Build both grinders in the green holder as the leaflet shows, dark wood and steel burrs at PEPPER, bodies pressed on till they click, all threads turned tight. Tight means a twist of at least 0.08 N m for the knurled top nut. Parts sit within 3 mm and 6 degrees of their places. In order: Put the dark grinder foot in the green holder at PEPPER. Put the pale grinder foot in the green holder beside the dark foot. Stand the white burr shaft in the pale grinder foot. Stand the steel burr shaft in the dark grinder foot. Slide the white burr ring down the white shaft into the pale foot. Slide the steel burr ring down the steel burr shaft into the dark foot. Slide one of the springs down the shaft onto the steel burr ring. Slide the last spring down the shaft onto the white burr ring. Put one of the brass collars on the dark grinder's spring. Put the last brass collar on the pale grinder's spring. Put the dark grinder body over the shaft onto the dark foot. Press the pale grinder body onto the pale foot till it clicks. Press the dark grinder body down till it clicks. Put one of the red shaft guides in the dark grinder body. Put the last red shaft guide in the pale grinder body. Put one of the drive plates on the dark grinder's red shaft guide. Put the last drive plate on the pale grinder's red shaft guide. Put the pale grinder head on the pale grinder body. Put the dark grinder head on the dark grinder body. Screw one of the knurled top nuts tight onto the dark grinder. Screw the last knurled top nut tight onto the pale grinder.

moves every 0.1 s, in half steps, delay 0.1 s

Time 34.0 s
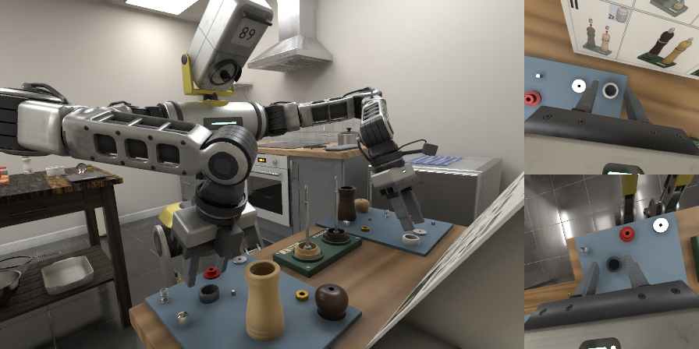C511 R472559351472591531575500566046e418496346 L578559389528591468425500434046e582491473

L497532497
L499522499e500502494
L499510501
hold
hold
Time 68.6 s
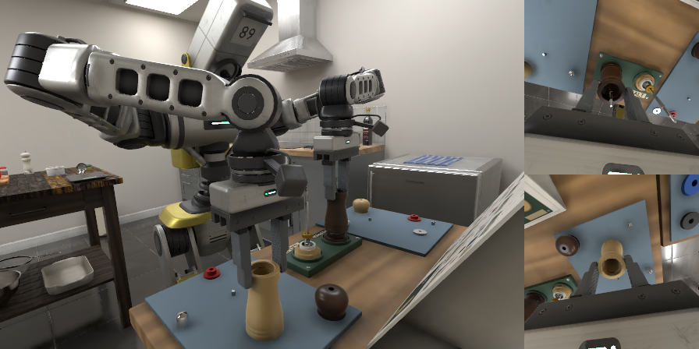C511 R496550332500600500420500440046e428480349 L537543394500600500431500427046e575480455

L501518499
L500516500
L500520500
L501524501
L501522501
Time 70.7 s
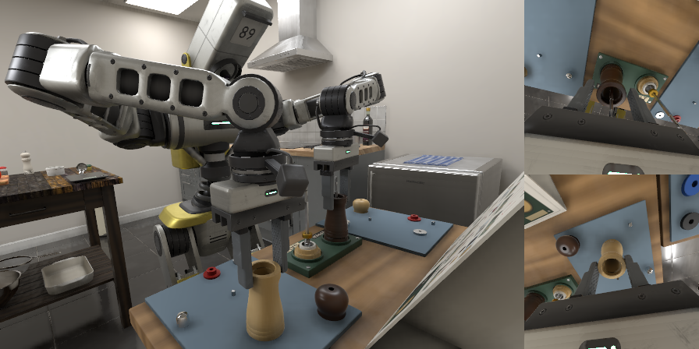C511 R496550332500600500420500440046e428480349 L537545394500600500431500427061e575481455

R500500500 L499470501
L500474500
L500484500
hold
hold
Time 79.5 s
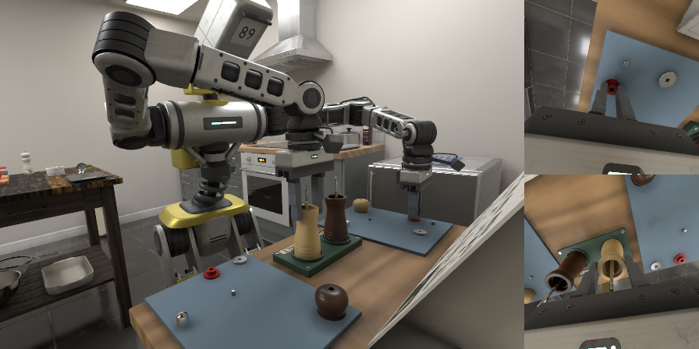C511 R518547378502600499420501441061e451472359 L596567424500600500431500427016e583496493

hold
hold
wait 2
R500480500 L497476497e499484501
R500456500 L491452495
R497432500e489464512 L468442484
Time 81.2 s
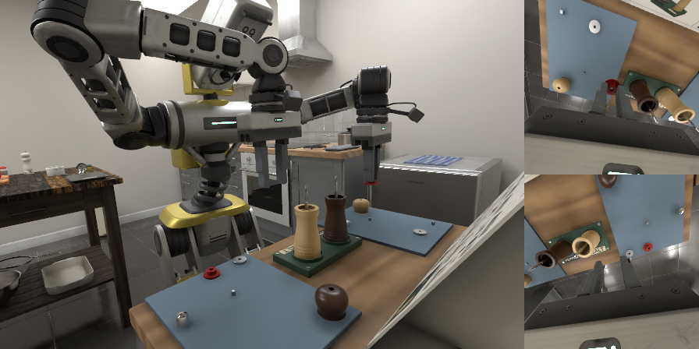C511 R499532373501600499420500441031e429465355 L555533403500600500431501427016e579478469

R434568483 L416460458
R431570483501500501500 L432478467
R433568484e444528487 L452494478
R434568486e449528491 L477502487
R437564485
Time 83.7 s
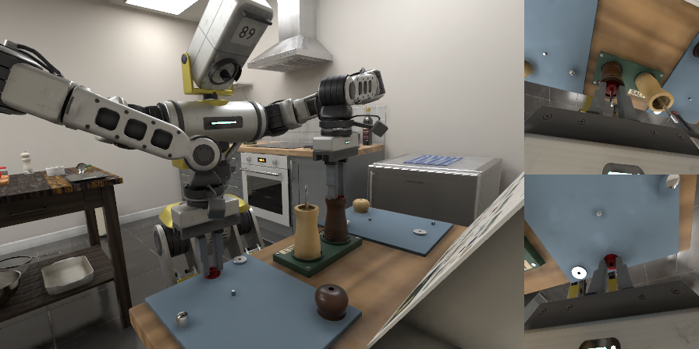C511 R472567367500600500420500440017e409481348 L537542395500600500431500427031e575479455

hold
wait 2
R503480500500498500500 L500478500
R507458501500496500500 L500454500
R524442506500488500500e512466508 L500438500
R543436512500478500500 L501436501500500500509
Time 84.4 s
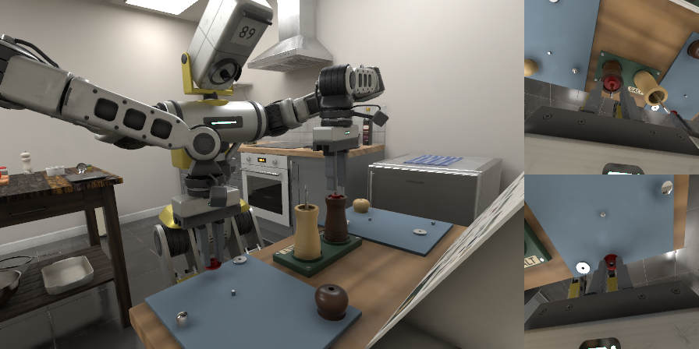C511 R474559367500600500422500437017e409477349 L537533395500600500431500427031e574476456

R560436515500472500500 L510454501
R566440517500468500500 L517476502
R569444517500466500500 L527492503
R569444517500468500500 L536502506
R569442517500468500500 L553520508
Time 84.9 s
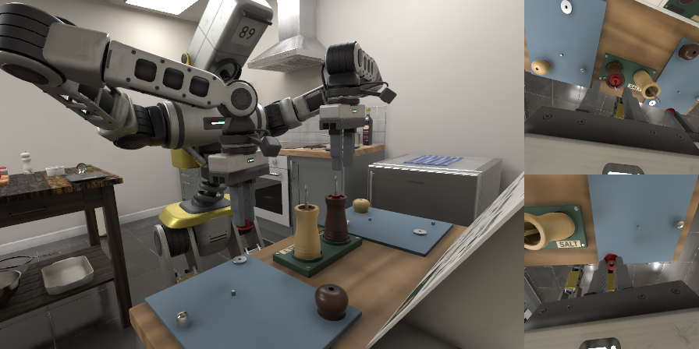C511 R492543372500600500444500417017e425470352 L543527395500600500431500427040e575474460

R569442517500466500500 L568536509
R569444517500466500500 L575550510
R569446517500468500500 L577560511
R566458517500468500500 L577564511500500500500
R561474516500470500500 L577564511
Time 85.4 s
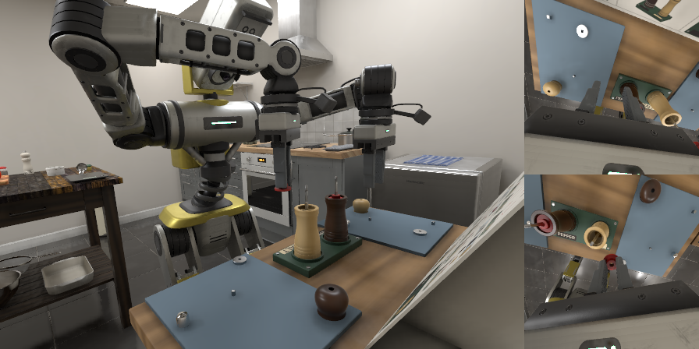C511 R510528376499600500473500404017e441466357 L563541398500600500431500427040e580483468

R549490512499476499500 L574564511e509526522
R533498509499484499500e529500513 L574564511
R516500504e513498507 L574562511
R506500500501498499500e503498503 L570558510
L555546508
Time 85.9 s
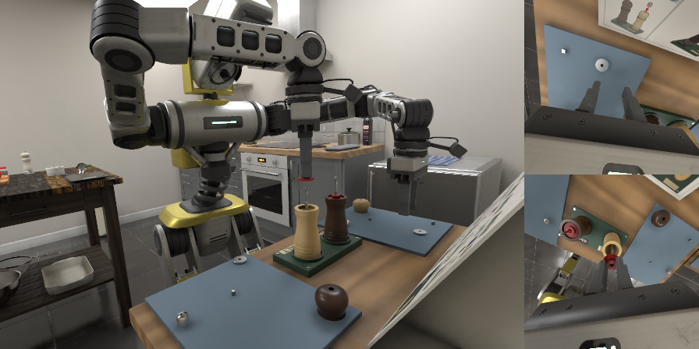C511 R518526378500600500486500401017e448466360 L583558401500600501431500427040e582491472

R499500499 L537530504
L517514502
hold
L500500500
hold
hold
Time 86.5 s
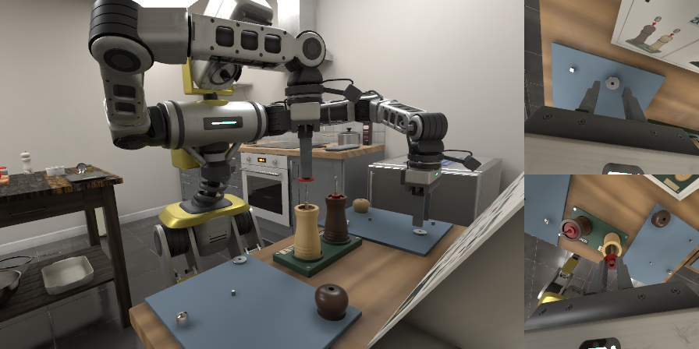C511 R518526378500600500486500401017e448466360 L588562402500600500431500427040e582493472

hold
L499498499
L497498500
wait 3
R500510500 L501518499
R499520499 L500532497
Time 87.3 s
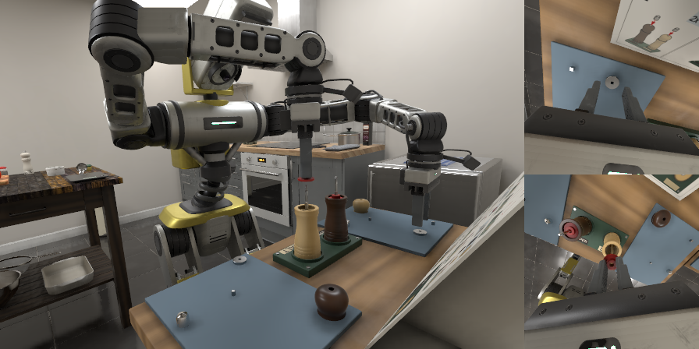C511 R518527378500600500486500401017e448467360 L588562402500600500431500427040e582494472

R500526497 L500532497
R501530499 L500522500
R500534500 L501512501
R500536500 L501504501500500500482
R500532500 L500500500
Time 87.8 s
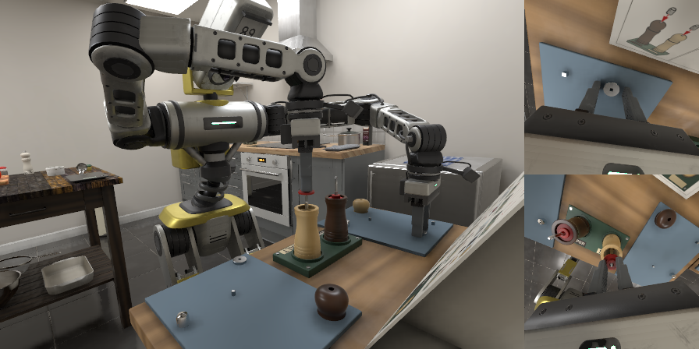C511 R518535378500600500486500401017e449470358 L588568401500600500431500427040e582496471

R500528500
R500524500
R500522500
L500500500500500500494
R500504500500500500514
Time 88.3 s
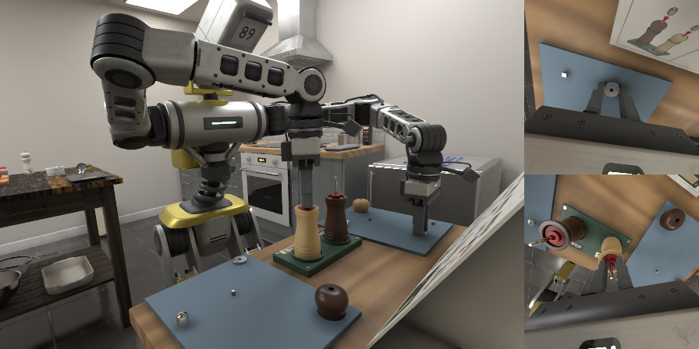C511 R518542378500600500486500401017e450473358 L588568401500600500431500427026e582496471

R500500500
hold
hold
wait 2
R500476500 L497478500
R500452500 L490456499
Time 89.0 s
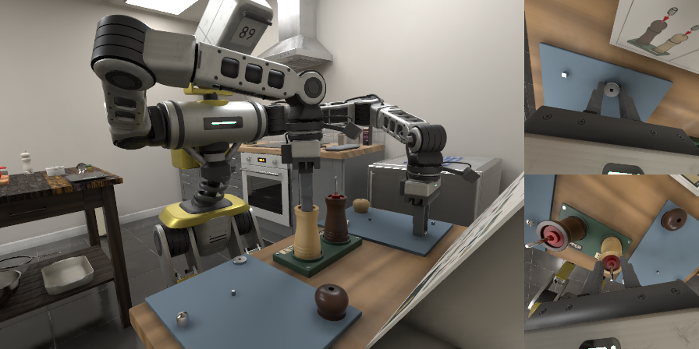C511 R518542378500600500486500401031e450472358 L588568401500600501431500427026e582495471

R496442502500498500500 L474444495500502500500
R492450500500494500509 L457442493
R482478499500486500500 L443440491500504500500
R470506500500480500500 L433440490500506500500
R460532499499472501500 L429442489501506501500
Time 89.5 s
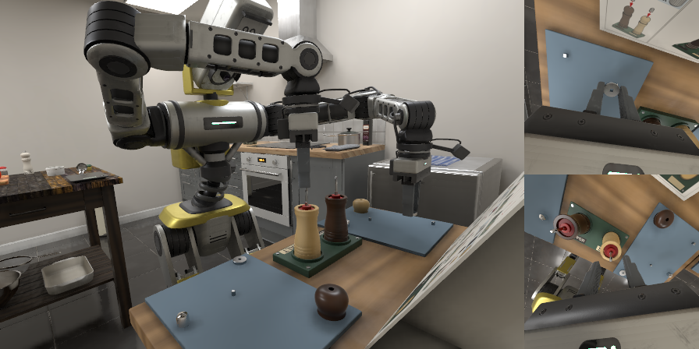C511 R515531378500600500493500400040e445469357 L577552400500600500430500429026e582489471

R455546499499466501500 L429442489501506501500e491466483
R450552500500464500500 L427442490e489464482
R448552501500462500500 L427442490500504500500e488466478
R449552499501462501500 L426444489500506500500
R450550500501464501500 L426448489501506501500
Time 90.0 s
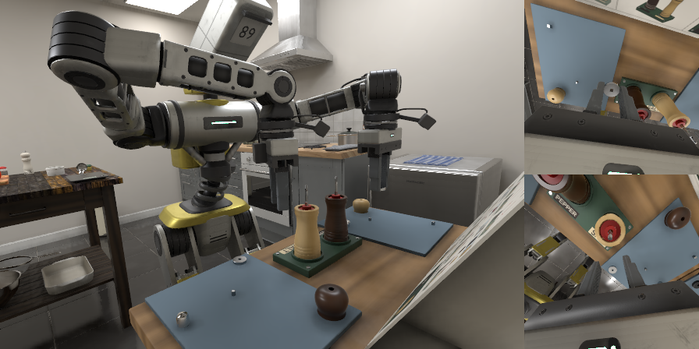C511 R502544378500600500526500403040e435475351 L557536397500600500426500433026e578479465

R450550500500464500500 L426458489500506503500
R450552500500464500500e463520487 L427470490499506501500
R450550500500464500500 L440484491500504500500
R452546499500466500500 L457496493500504500500
R463538499500474500500 L477500495
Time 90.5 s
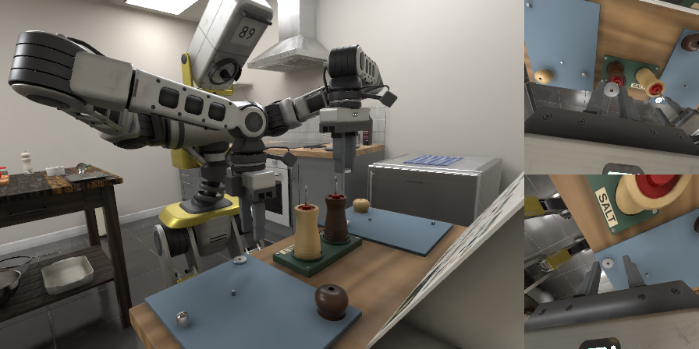C511 R488557378500600500557500418040e425482348 L539528395500600501423500436026e574475457

R476526500500482500500
R489512500500490500500
R496504502
hold
hold
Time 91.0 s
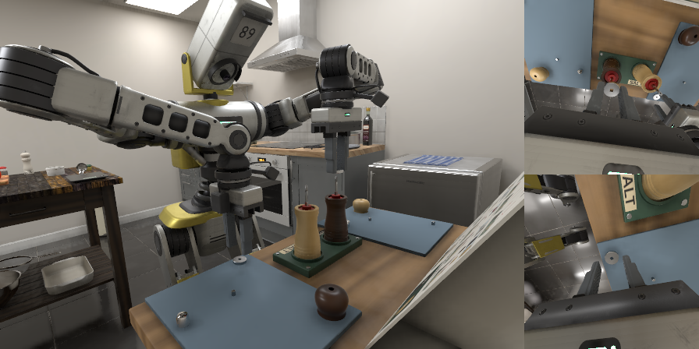C511 R484562378500600500567500426040e422484347 L537528394500600500422500437026e574475456

R501516499 L499506501500502500500
R501530499 L499512501500504500500
R499530499 L501516501
R500522500 L501518501
L499524501
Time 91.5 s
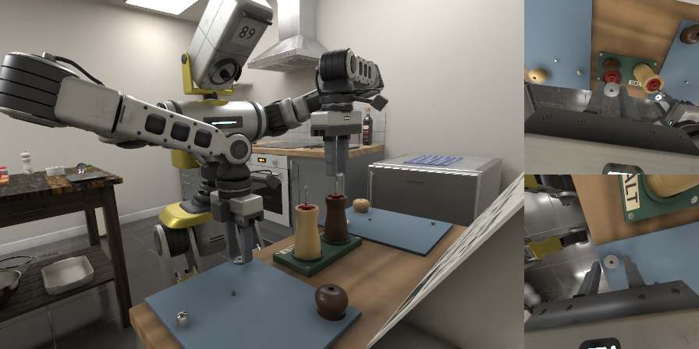C511 R484568378500600500567500425040e424487347 L537531394500600500421500438026e574476456

R500504500500500500482 L500530500
L500530500
L500526500
L500520500
R500500500500500500494 L500514500
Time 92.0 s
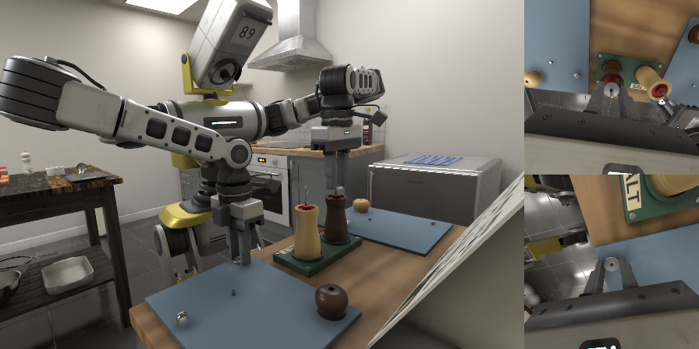C511 R484569378500600500567500425026e424487347 L537538395500600500421500438026e575479456

L500512500
L500512500e499498499
hold
L500502500500500500514
hold
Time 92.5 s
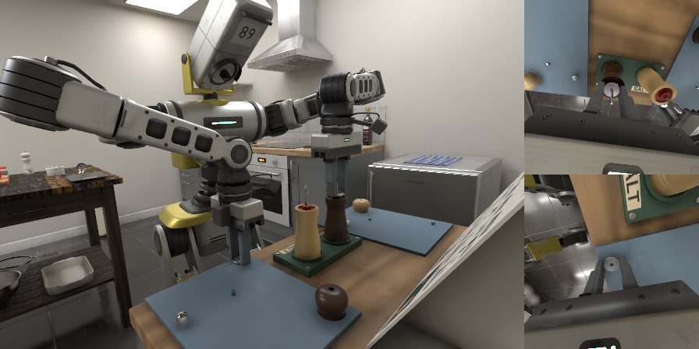C511 R484569378500600500567500425026e424487347 L537540395500600500421500438026e575479456

hold
hold
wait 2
R500482500 L499474499
R504464501500502500500 L499450501500500500522
R516452501500506500500 L505438510
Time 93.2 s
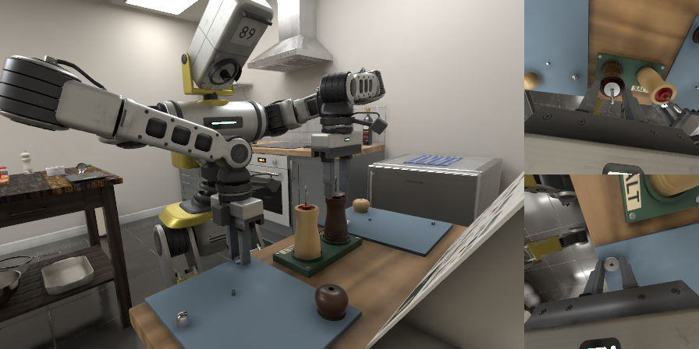C511 R484566378500600500566500425026e423486347 L537537394500600500421500438040e575477456

R527446500499508501500e517468508 L512444519
R535442500499512501500e527464512 L519464526
R542438498500514500500e527468512 L523486535
R548438501501516499500e532472513 L529502548501498501500
R551440501500516500500e537472516 L538516562500496500500
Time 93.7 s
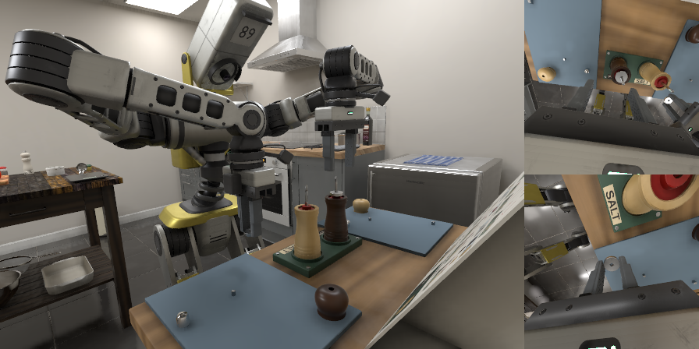C511 R493550378500600500558500419026e430477350 L541527401500600500421500438062e578475466

R551442501500516500500e539476517 L547534573
R551442501500518500500e533474517 L548548577501498499500
R550444500500516500500e536474520 L547556579503496500500
R545448498500514500500 L547558579
R538458500500514500500 L548558577500498500500
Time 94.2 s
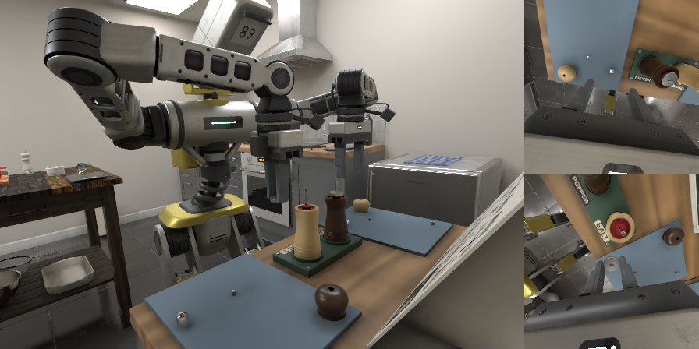C511 R507534378500600500545500411026e440470355 L554539422500600501423500436062e582486491

R534468502500512500500 L548558577500496500500
R530480500500510500500 L547558576
R525490499500508500500 L544556573500498500500
R525498499499508499500 L535544560501498499500
R527502500499510499500 L526528540501498499500
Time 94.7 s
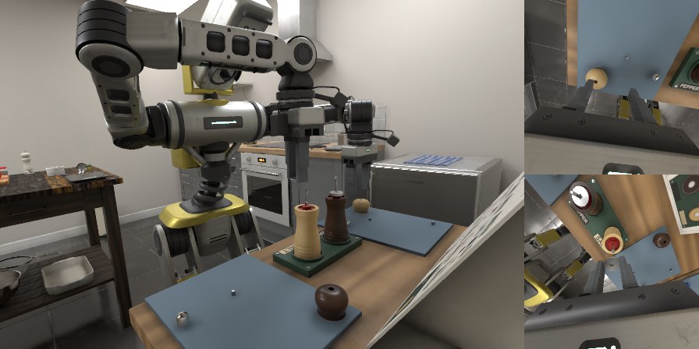C511 R515528378500600500536500407026e447469358 L567554442499600500425500434062e577497515

R517502499 L512514519
hold
hold
hold
R500504500500504500500 L500514497
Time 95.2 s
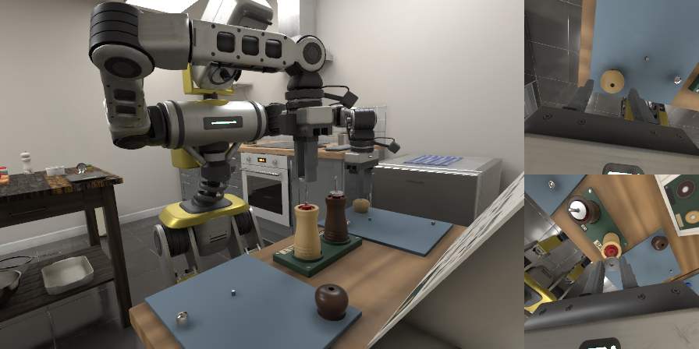C511 R518528378500600500532500405026e448469359 L569557446500600500425500433062e576498518

R500510500500506500500 L500528497
R500514500 L500532497
R500518500 L500530497
R500524500 L500524500
R500530500 L501518501
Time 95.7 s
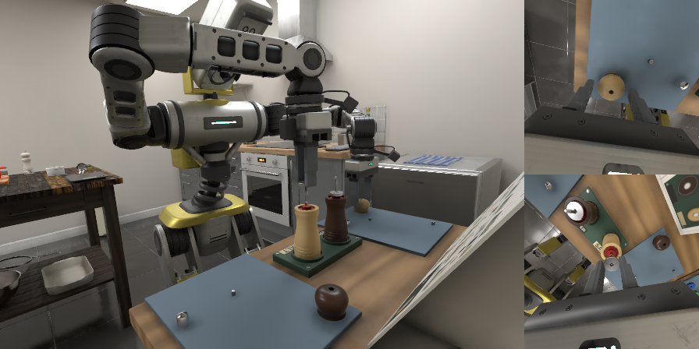C511 R518532378500600500530500404026e449470358 L569564446500600501425500434062e577498516

R499530501 L500508500
R500526500 L500502500500500500479
R500520500
R500516500 L500500500
R500514500
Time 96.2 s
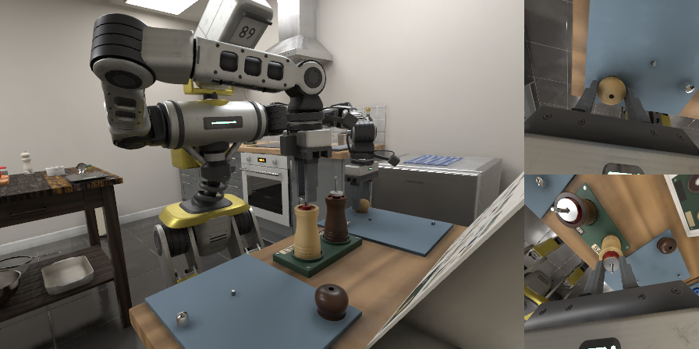C511 R518538378500600500530500405026e450473357 L569566446500600501425500433046e577499516

R500512500
L500500500500500500494
R500502500500500500514
hold
hold
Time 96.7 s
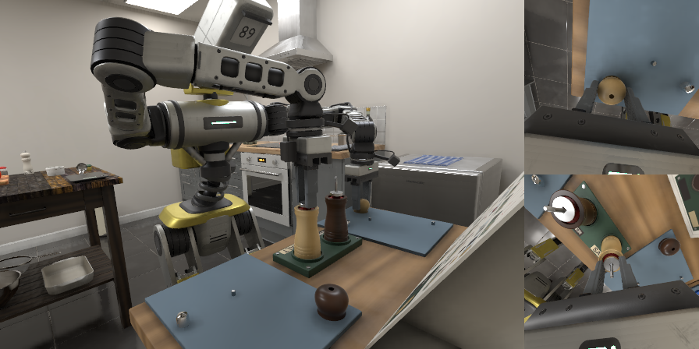C511 R518541378500600500530500404040e450474357 L569566446500600501425500433046e577499516

hold
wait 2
R500476500 L497478497
R500454500500500500522 L494454492
R500442494500496500500 L481442474
R501444484500492500500 L466440455e519468447
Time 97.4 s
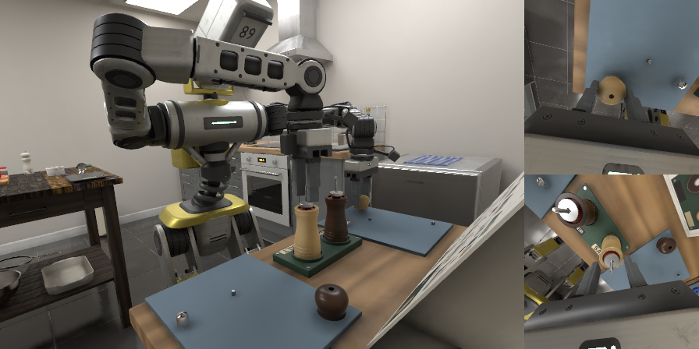C511 R518534378500600500530500405062e449471358 L568559444500600500426500433046e577497514

R502460469500482500500 L457440438e524458427
R501480457500474500500e494498497 L452442431
R503494456501472501500 L448444430
R503500459500474500500 L448444430
R502508469500480500500 L448444430
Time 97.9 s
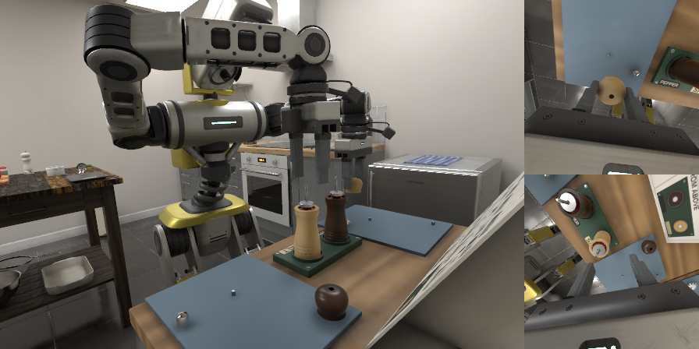C511 R518527369500600500549500413062e447471357 L555543427500600501425501433046e582485491

R502516474500484500500 L449444428
R502532466500480500500 L449444428
R503548456500472500500 L448446430
R504556449499468499500 L448452430
R504558446499466499500 L451462430
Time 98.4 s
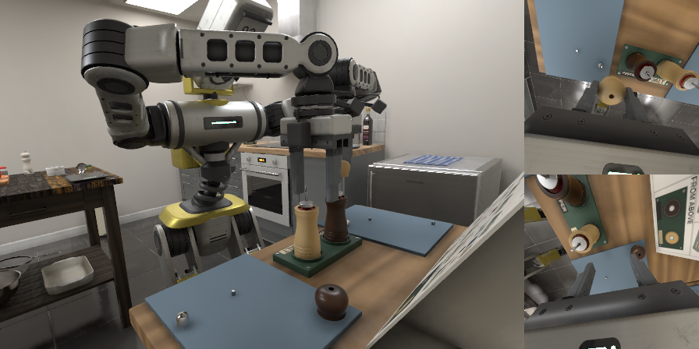C511 R519535359500600501567501426062e447478354 L541528408500600501425501433046e577474466

R502560445500466500500 L460478444
R504562446500466500500 L470492459
R505560447499466501500 L469498457
R504556449499466499500 L460502446
R503544459499474499500 L451504433e456490432
